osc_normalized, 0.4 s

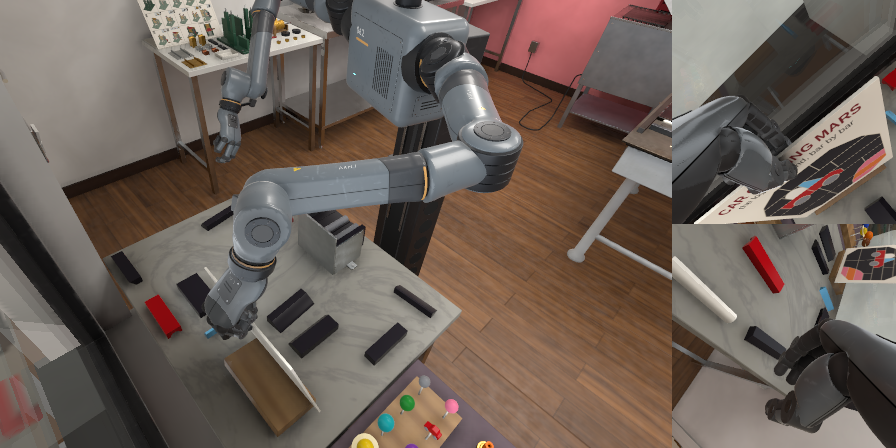R 489 -255 159, 53 -20 -82, 1 97 -23, 27, tips 17 25 123, 26 69 125, 6 69 125, -13 40 67. L 620 437 295, -30 -6 -95, -93 -19 31, 0, tips 17 -40 123, 24 -55 124, 6 -54 124, -14 -43 56. Base. Camera 682 801 854, -37 -62 -69, -88 47 6

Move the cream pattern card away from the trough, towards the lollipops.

[0.000, 0.000, 0.000, 0.000, 0.000, 0.000, 0.42, 0.000, 0.000, 0.000, 0.000, 0.000, 0.000, 0.000, 0.000, 0.000, 0.000, 0.000, 0.000, 0.128, 0.033, -0.027, 0.000, 0.000, 0.000, 1.00, 0.000, 0.000, 0.000, 0.000, 0.000, 0.000, 0.000, 0.000, 0.000, 0.000, 0.000, 0.000, 0.000, 0.000, 0.000]
